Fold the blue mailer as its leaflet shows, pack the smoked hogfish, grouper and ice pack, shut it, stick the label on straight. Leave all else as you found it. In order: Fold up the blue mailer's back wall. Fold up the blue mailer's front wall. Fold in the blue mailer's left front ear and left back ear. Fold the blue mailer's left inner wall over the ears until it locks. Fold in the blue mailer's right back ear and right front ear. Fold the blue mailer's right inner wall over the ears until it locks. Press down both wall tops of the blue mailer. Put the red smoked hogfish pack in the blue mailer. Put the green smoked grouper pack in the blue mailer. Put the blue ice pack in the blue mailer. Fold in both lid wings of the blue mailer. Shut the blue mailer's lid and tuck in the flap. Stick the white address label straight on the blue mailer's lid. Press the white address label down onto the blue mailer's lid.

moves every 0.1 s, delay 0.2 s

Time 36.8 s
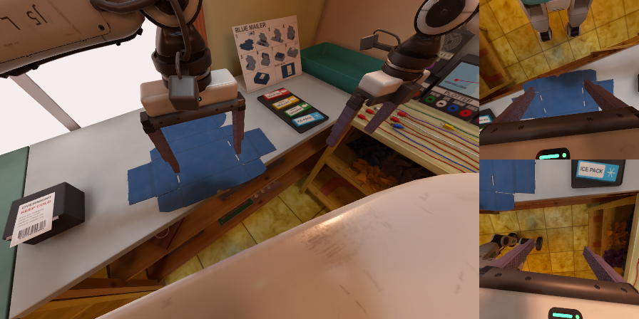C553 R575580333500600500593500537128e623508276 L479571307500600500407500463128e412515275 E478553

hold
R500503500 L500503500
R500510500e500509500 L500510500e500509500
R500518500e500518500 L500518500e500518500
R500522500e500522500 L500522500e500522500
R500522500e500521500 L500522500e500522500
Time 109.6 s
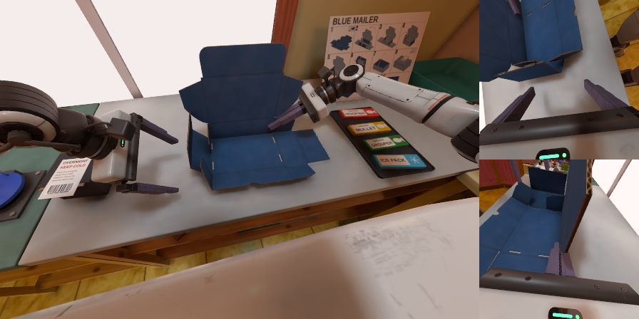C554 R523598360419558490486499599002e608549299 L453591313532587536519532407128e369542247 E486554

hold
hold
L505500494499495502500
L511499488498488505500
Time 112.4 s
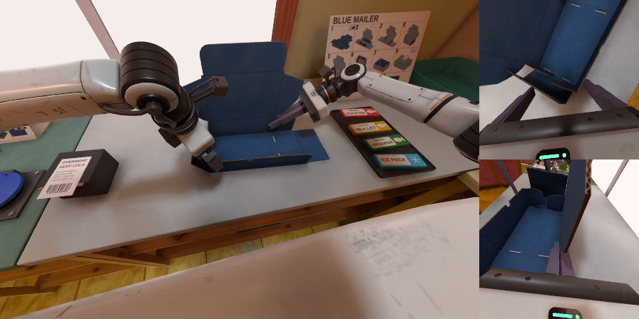C554 R523597360419558491488498599002e608549298 L472587325503592538561529426122e398528281 E486554

L511499503508516500500
L510499502507517500494
L513499502505518500500
L513500502503518500496
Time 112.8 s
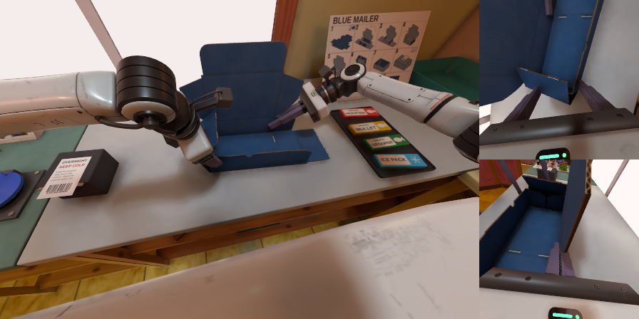C554 R523597360419558491488498599002e608549298 L477587326512588546541538417092e396529279 E486554

L512503501497515503500
L511505501492511506500
L509509501487507509500
L506512501484503511500
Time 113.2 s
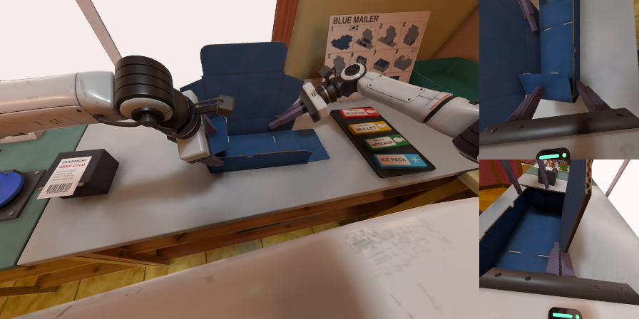C554 R523597360419558491487498599002e608549299 L481588327517591538519535408089e397528280 E486554

L504514501484501513500
L503515500487499513500
L503511500493499508500
L502508499497500503500
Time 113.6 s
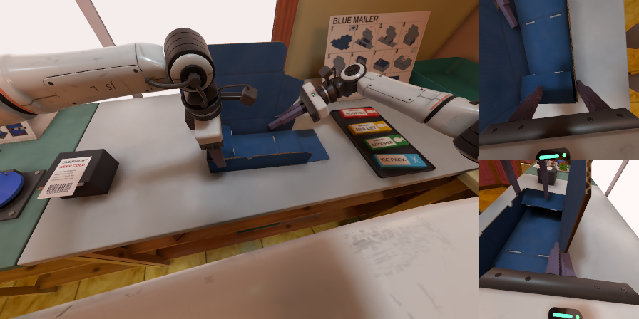C554 R523597360419558491488498599002e608549299 L483592327500599517512517402089e413526288 E486554

hold
hold
L496507498497512500511
L490508496496525500500
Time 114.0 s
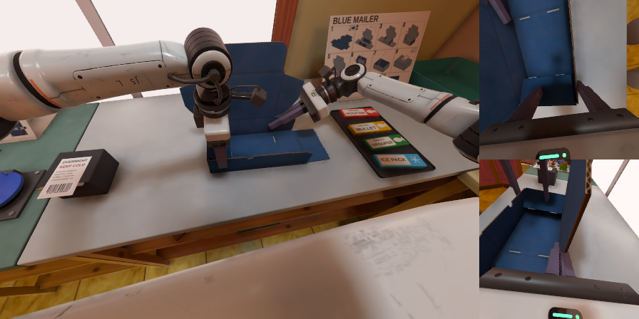C554 R523597360419558491488498599002e608549299 L483592327497599515512516402089e415526289 E486554

L483508495496536500500
L479507496496545501500
L478506501495548502500
L478505506494548503460
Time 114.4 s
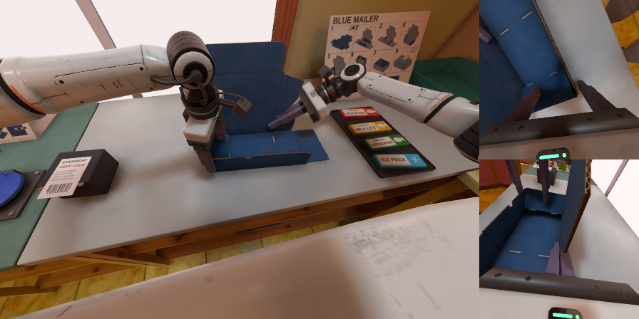C554 R523597360419558491488498599002e609549298 L477594326504599511462512408100e407528286 E486554

L483504511495545504460
L491503515496542505460
L501505516497541506500
L508507515498539506500
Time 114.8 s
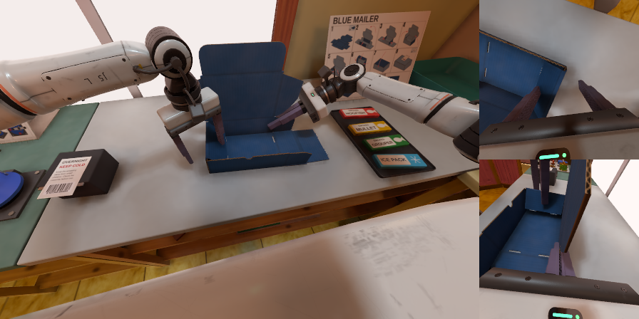C554 R523597360419558491487498599002e608549299 L471595331505600502412505453100e407530286 E486554

L510511508499524506465
L510514503499508507500
L507516501499501509500
L504514500499500509500
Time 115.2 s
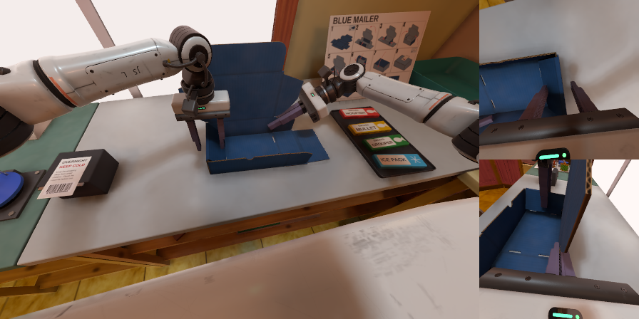C554 R523597360419558490487499599002e608549299 L475598335497600499401496488058e418530290 E486554

L501509499500500506500
hold
hold
hold
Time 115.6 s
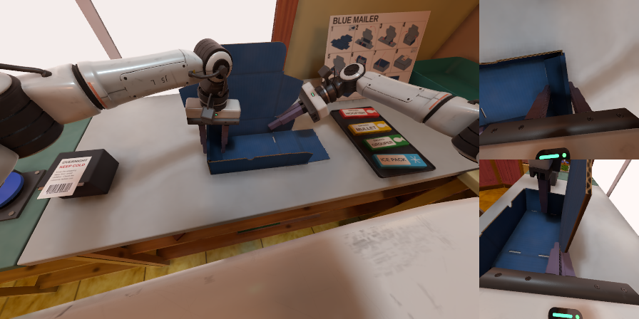C554 R523597360419558490486499599002e608549299 L476601335488599498401488488046e424531291 E486554

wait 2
L499502498500499501490
L497502496500498501490
L493503496499499500490
L491503497
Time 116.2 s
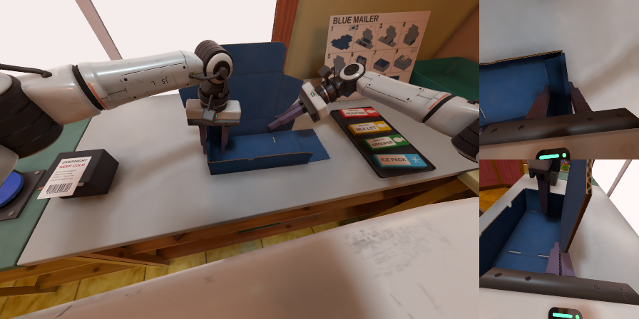C554 R523597360419558489486499599002e608549299 L476602334488599499402487487046e423531291 E486554

L493502499500500499460
L494501499500500498490
L500502500501501494492e486499496
L500504500501501494495
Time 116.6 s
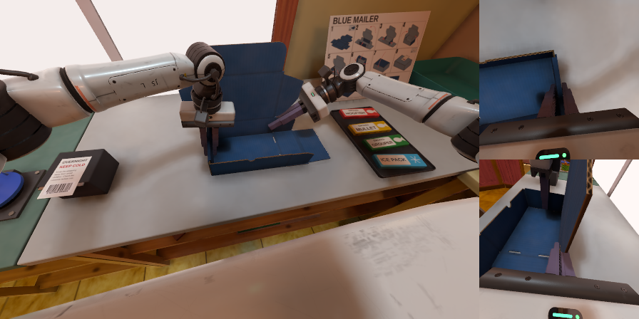C554 R523597360419557489486499599002e608549299 L473601334494600499401494486010e418532290 E486554

L500503500500500498495
L500500500500500501474
hold
hold
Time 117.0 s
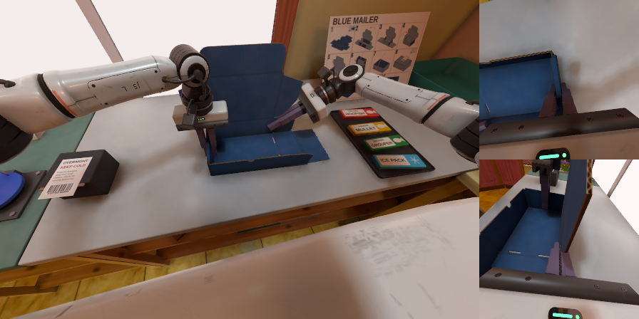C554 R523598359419558489486499599002e608549299 L473603333500600499401500486008e413533288 E486554

hold
hold
L500506500500501500508
L500511500
L500515500
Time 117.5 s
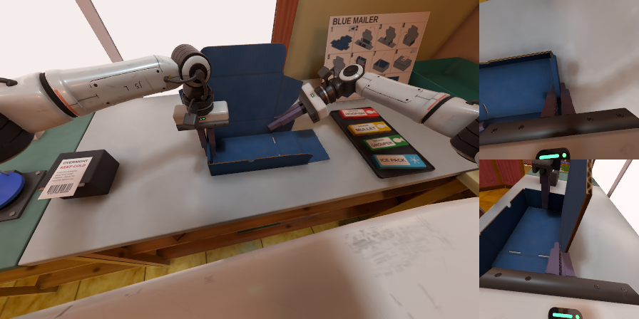C554 R523598360419558489486499599002e608549299 L473603333500600499401500486008e414533288 E486554

L500518500
L500520500500500500508
L500520499
L500520499
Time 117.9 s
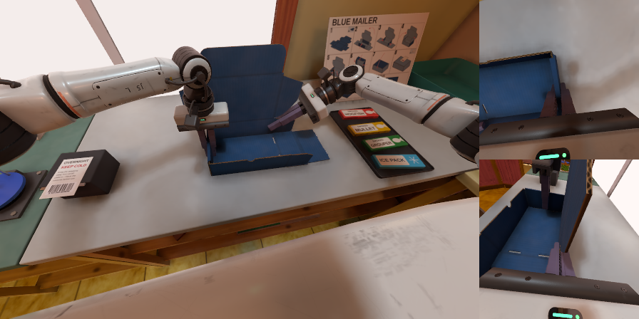C554 R523598360419558490486499599002e608549300 L473604334499600501401500486010e414533289 E486554

hold
hold
hold
hold
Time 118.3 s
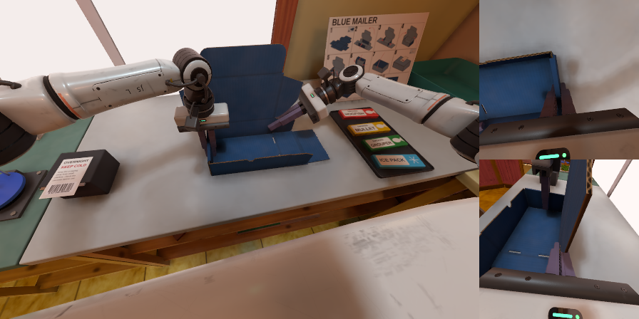C554 R523598360419558490486499599002e608549299 L473604334499600501401499486010e414533289 E486554

hold
L500520499
L500521499
L500521499498501500508
hold
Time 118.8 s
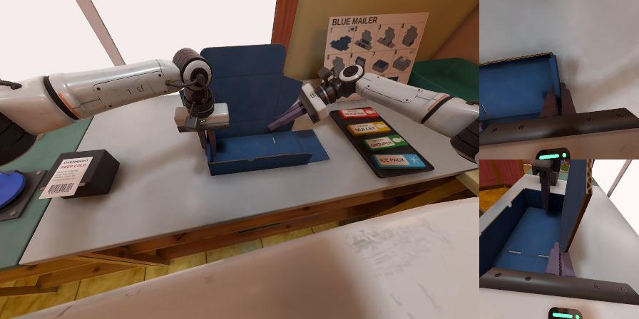C554 R523598360419558490486498599002e608549300 L473605334499600501401499486010e414534289 E486554

hold
hold
hold
hold
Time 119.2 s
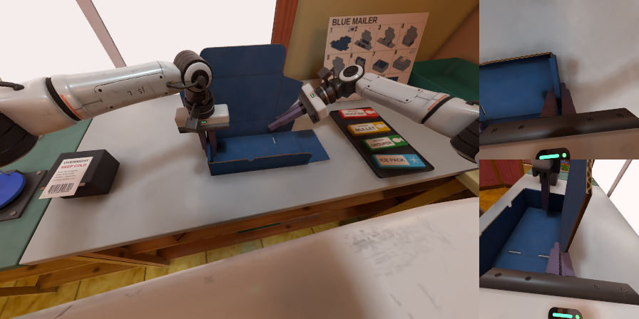C554 R523598360419558490486498599002e608549299 L473606334499600501401499486010e414534289 E486554

R500503502500500500540 L500512498498500500490
R501503501501500500540 L500509498
R504504500505500498540 L500506498
R510503500508499496540 L500503499
R523500501507495492540
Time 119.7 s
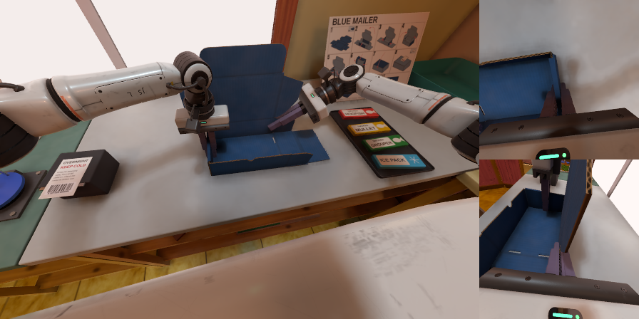C554 R523599359420559490486497599019e609549298 L473606334500600501401500486009e413534288 E486554

R535500500504491488540
R539502493504485485540
R537503484505479484540
R527503474505480487537e505488497
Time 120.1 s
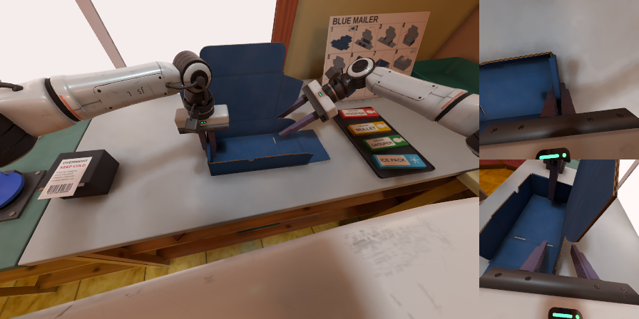C554 R535599359430570489475491596083e611545297 L473606334500600501401500486009e413534288 E486554

R517502468503484492500e511490490
R511501464501490496500 L500502498
R509500463
R507501468 L499503499499499500500
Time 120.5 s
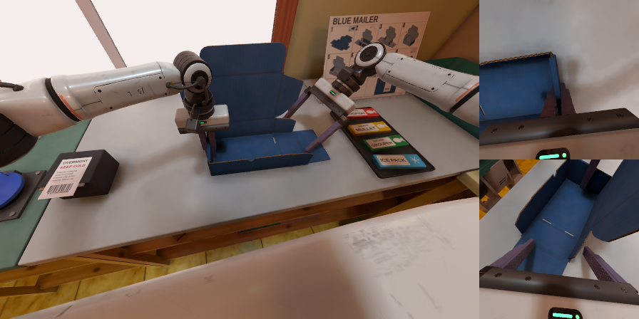C554 R545600347447581477449491586128e615541293 L473606334500600501401500487008e414534288 E486554

R503501477500501500500
R496500487500505500500
R490500494499511500500
R485501501499515501500
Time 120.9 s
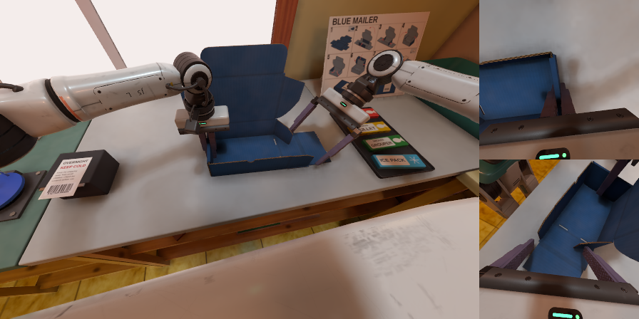C554 R547600335447582478450490586128e622540284 L474606333500600501401500487008e413534288 E486554

R483501506500517501460 L499502500
R484500511500516500460
R487500514500514500460
R488500515500510501500
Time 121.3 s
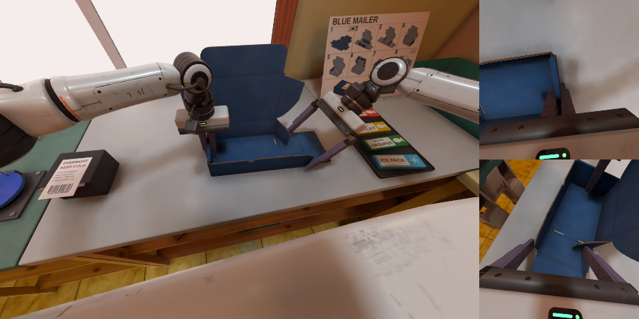C554 R541600336443582491471491595128e623539281 L473606333500600501401500487008e413534288 E486554

R486500512500507501500
R476500505500504500466
R467500499500501500523e489500517
R464500495e488501517
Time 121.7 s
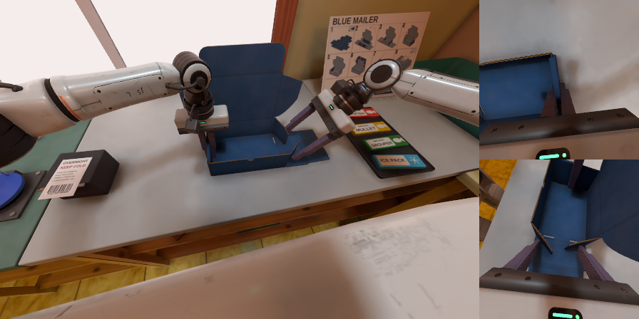C554 R535600341442582499485491598088e621540285 L473606334499600501401500485008e413534288 E486554

R467500495
R478500496
R490500498
R496500500
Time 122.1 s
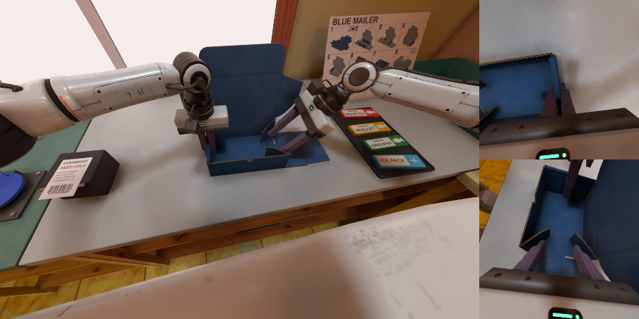C554 R522600339443582499485491598081e617541291 L473606333499600501401500486008e413534288 E486554

R498500500
R498501500
hold
hold
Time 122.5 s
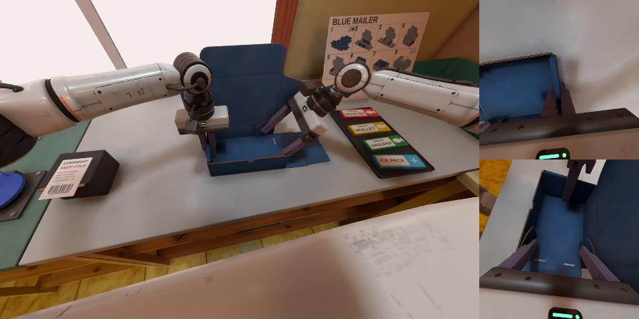C554 R520600339442582499485491598111e616541292 L473606333500600501401500487008e413534288 E486554

hold
hold
R501497499500501500490
R501493498500502500490
R501484499500501500490
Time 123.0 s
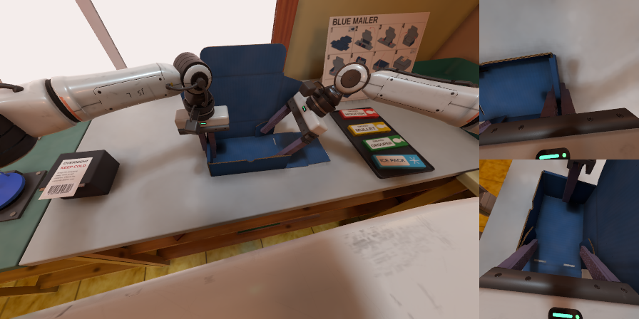C554 R520600339442582499486491599111e616541291 L473606333500600501401500487008e413534288 E486554

R502476500
R507469501500500500494
R513466501
R522470500
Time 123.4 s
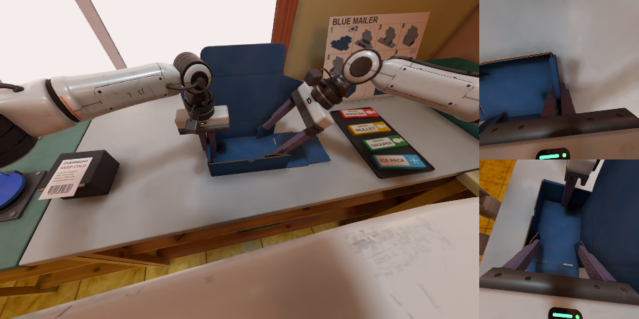C554 R521590339442582500487491599095e617539290 L474606333500600501401500487008e413534288 E486554

R531477501500500501460
R543486505503498504460
R552494508506496507460
R556497510508495508478
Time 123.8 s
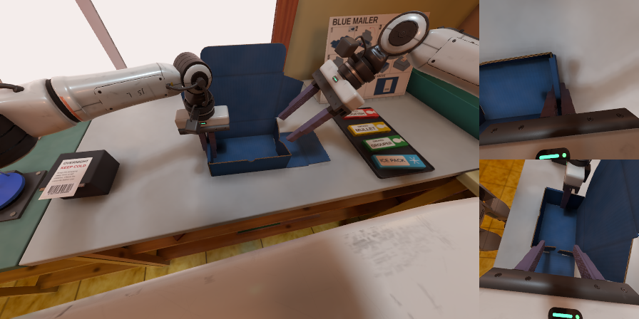C554 R535579339440580501486488598054e623536282 L474606333500600501401500487008e413534288 E486554

R556498510508495508500
R554502510508495508500
R552510509508495508500
R548522508508495508500 L499502499499500498500
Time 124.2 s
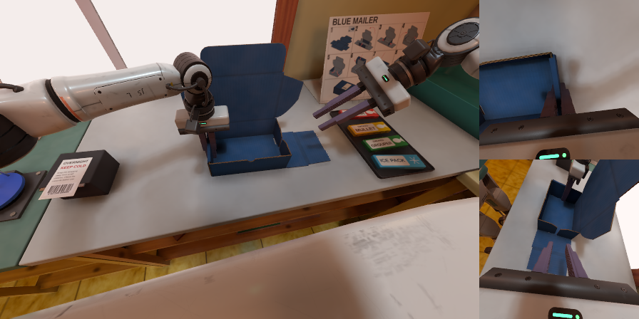C554 R559578344430572505481475595032e629534269 L474606333500600501401500487008e413534288 E486554

R541532506507495507500 L499502499499500494500
R523538503505497504500 L499502500500500488500
R503537501 L499502500500500485500
R484528498 L499502499500500486500
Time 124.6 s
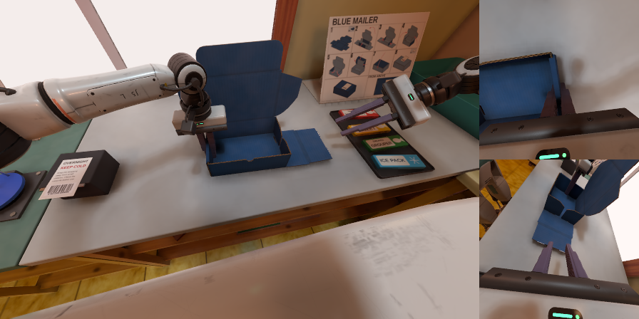C554 R576591346423563507479463591032e630535267 L473606333509600502401509487008e408536286 E486554

R472517497 L499502499500499490500
R466506496
R465497495503498500514
R467490495517486499500 L499503499498500506500
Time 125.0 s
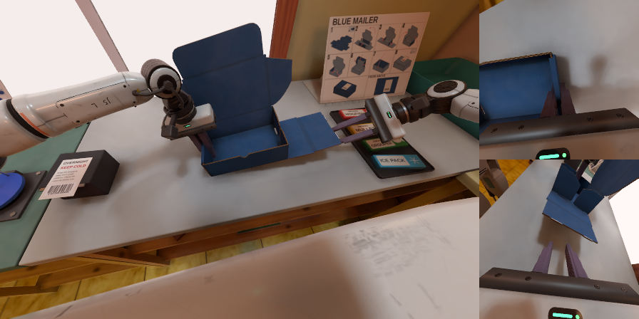C554 R566599345423563508479463590032e630536268 L473606333524597504404524488008e400540282 E486554

R468486496532474499500 L499503499497500513500
R466485496539468500500 L500503499496499516500
R465484495541468500500 L500503499497499515500
R464484494543468500500 L500503499498499509500
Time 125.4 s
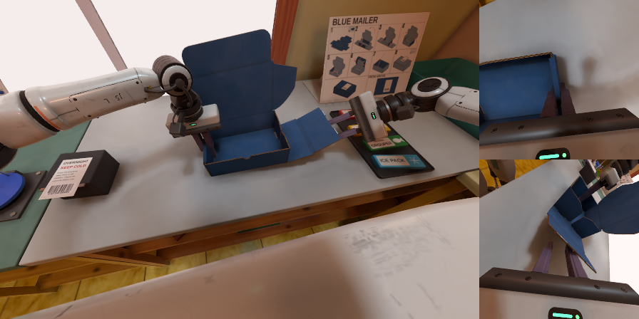C554 R552594343421561507453433557046e629536269 L473606333508600502401508487008e408536286 E486554

R466486495541469499500 L499503500498499504500
R472490496525480498500
R479493497509493496500
R484497497502499493500e497498509
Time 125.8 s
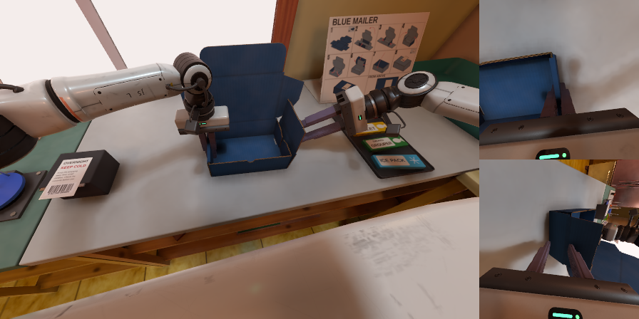C554 R537588341420559507440420493046e628538272 L473606333500600501401500488008e413534288 E486554

R485500498501500490500e496497512
R487504498501500487500
R488507497501500483500
R489510497502500479500
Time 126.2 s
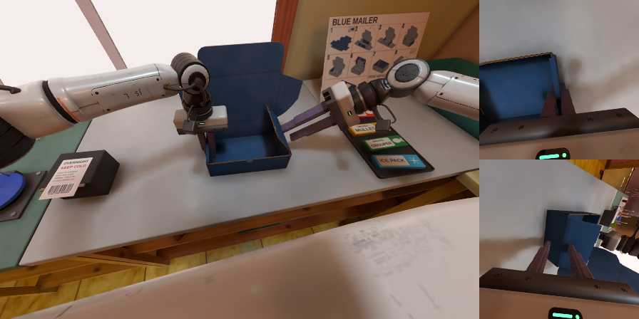C554 R532588340430571509429431489046e626537276 L473606334501600501401501488008e412534288 E486554

R490512498503500475500
R493516499503501471500
R496518500503501469500
R498519500504501469500
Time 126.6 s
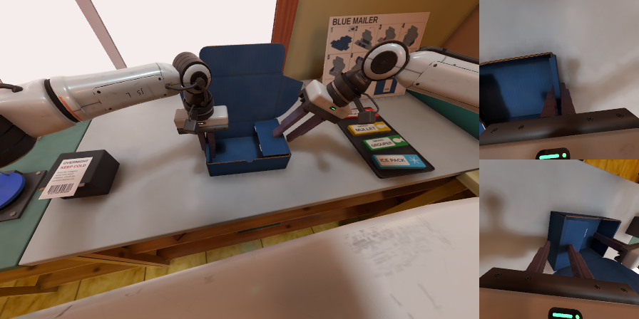C554 R528592340460591512409461486046e618537290 L473606334499600501401499488008e413534288 E486554

R498522500504501471500
R501523501503502475500
R503521501502502480500e465499524
R504514501502501488500
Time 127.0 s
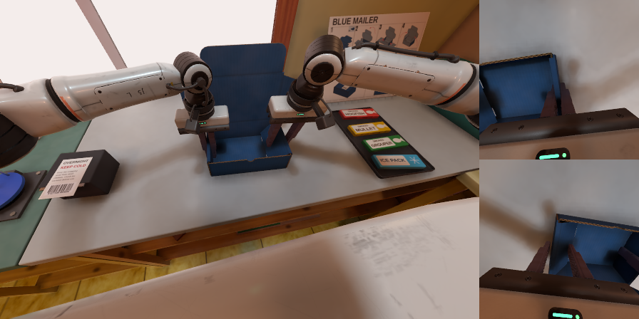C554 R527599340499598518401502486046e600536307 L473606334499600501401500487008e414534288 E486554

hold
hold
hold
R502501501499500500460
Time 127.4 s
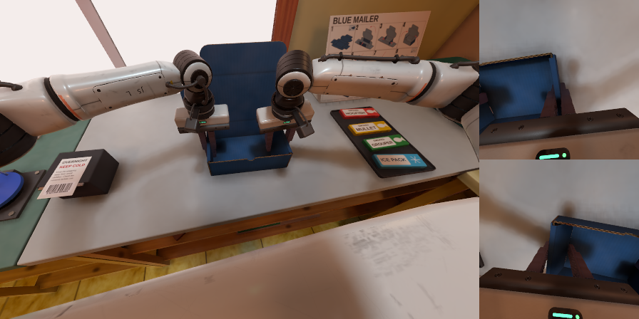C554 R528602340510598520402512487046e595535310 L473605334499600501401500487008e413534288 E486554

R504501502499500500460
R506501502500500500460
R508501502
R508501502500500501500
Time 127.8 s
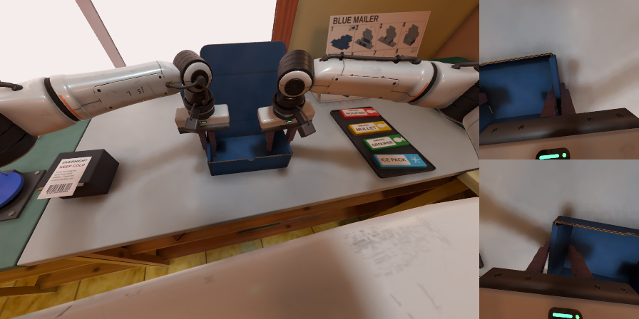C554 R529602340509598519402512487047e596535309 L474605334500600501401500487008e414534288 E486554

R507501502500500502490
R501502500499500506493
R498500500499500508480
R498500500499500506500
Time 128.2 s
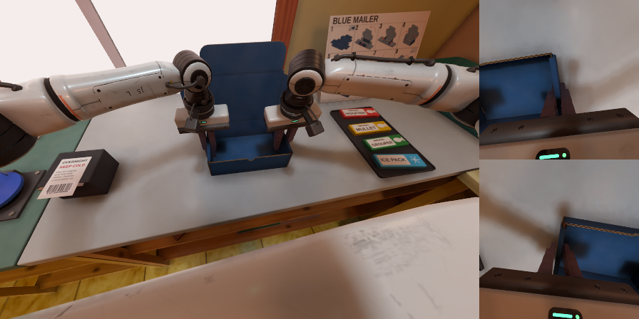C554 R531602340503598518401505487020e601536306 L474605334500600501401500487008e414534288 E486554

hold
hold
hold
hold
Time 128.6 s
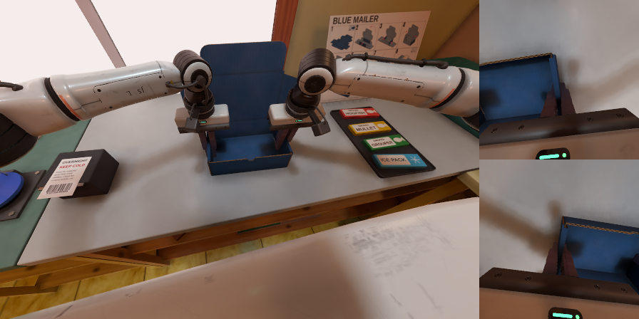C554 R531602340498598517401500487008e603537304 L474605334500600501401500487008e414534288 E486554

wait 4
R500505500500500500508
R500510500
R501514500
R501517500
R501519500500500500508
R501520500
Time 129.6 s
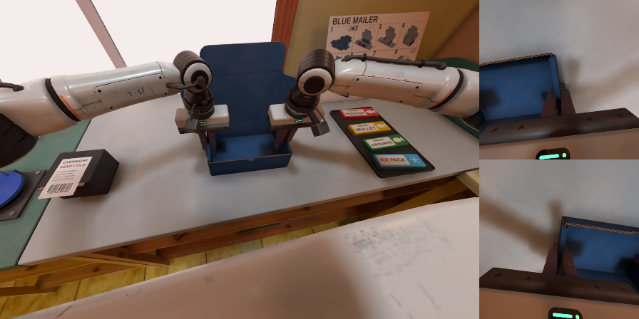C554 R531603341497598518401500486009e603537305 L473605334500600501401500486008e414534289 E486554

hold
hold
hold
hold
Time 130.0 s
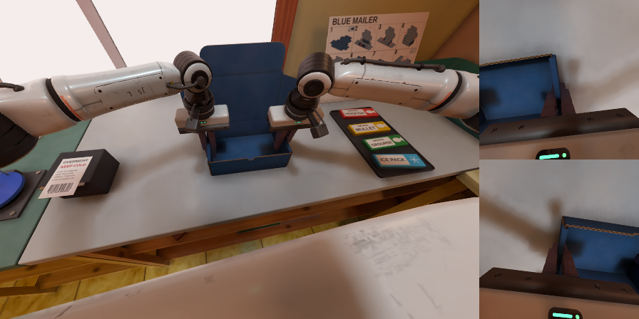C554 R530604342497598519401500486010e604537305 L473605334500600501401500486008e414534289 E486554

R502519499
R502520499
hold
hold
